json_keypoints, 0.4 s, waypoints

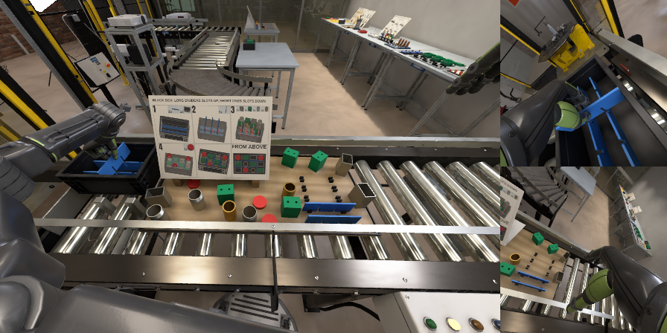R 404 -293 436, 0 0 -100, 100 0 0, 96, tips 15 -12 123, 21 106 124, 4 106 125, -13 107 122, -28 104 102. L 477 633 100, -2 5 -100, 14 -99 -5, 1, tips 15 -39 124, 24 -54 125, 6 -54 125, -10 -43 56, -22 -42 51. Base. Head 10 47. Camera 101 15 555, 67 12 -73, 17 -98 0
{"right": {"points": [403.8, -292.5, 556.1, 345.6, -292.5, 436.1, 461.6, -292.6, 436.0], "thumb": [15.0, -12.0, 123.1], "index": [21.1, 105.6, 124.2], "middle": [4.0, 106.3, 125.3], "ring": [-12.5, 106.7, 121.6], "little": [-28.1, 104.4, 102.2]}, "left": {"points": [479.2, 627.1, 220.0, 478.1, 623.1, 99.7, 475.2, 643.4, 100.8], "thumb": [14.8, -38.8, 124.3], "index": [24.3, -54.4, 125.3], "middle": [6.0, -54.3, 125.3], "ring": [-10.4, -43.0, 56.1], "little": [-21.9, -41.8, 50.6]}, "base": [0.0, 0.0, 0.000], "head": [0.175, 0.819]}

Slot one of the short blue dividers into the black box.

{"right": {"points": [403.7, -292.7, 556.1, 345.5, -292.6, 436.1, 461.5, -292.7, 436.0]}, "left": {"points": [476.8, 628.3, 211.1, 478.2, 623.9, 90.8, 475.6, 643.7, 91.7], "thumb": [15.9, -50.7, 120.2], "index": [23.1, -49.5, 123.5], "middle": [5.5, -49.0, 122.1], "ring": [-10.7, -42.5, 55.8], "little": [-21.5, -41.8, 50.5]}, "base": [0.1, -0.1, 0.000]}
